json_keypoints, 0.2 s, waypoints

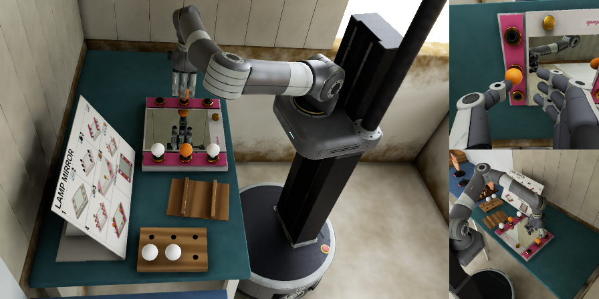R 418 -305 973, 1 0 -100, 31 95 0, 51, tips 0 -36 175, 30 32 177, 0 38 179, -30 32 177. Base. Camera 745 837 1923, -29 -62 -73, -94 31 11
{"arm": {"points": [417.1, -304.6, 1092.8, 406.9, -338.7, 972.8, 429.1, -271.3, 972.8], "thumb": [0.0, -36.3, 175.2], "index": [30.3, 32.3, 177.3], "middle": [0.0, 37.9, 178.5], "ring": [-30.3, 32.0, 177.1]}, "base": [0.0, 0.0, 0.000]}

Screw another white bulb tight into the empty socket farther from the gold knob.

{"arm": {"points": [429.9, -265.5, 1095.8, 424.0, -299.8, 975.8, 435.2, -231.0, 975.8], "thumb": [0.0, -37.0, 175.8], "index": [30.3, 33.6, 177.4], "middle": [0.0, 35.7, 178.3], "ring": [-30.3, 34.8, 177.6]}, "base": [0.0, 0.0, -0.001]}
